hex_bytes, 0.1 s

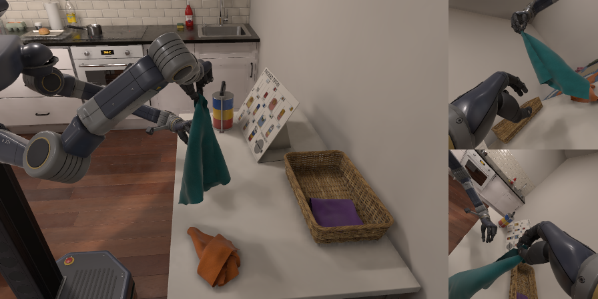R -70 326 735, 18 92 34, 1 -34 94, 0, tips 16 45 122, 24 54 124, 5 53 124, -11 43 56, -22 42 51. L -95 604 927, 55 50 -67, -32 87 38, 33, tips 15 -23 124, 24 -71 126, 6 -71 126, -10 -40 66, -22 -39 60. Base. Camera 1604, 0 55 83, 100 0 0

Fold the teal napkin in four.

8047FF7F9800800800FFF8008008008008008008008008008008008008008008007FE7FC7FF81680A7EFA728008008008008008008007F1801800800800800800800800800800
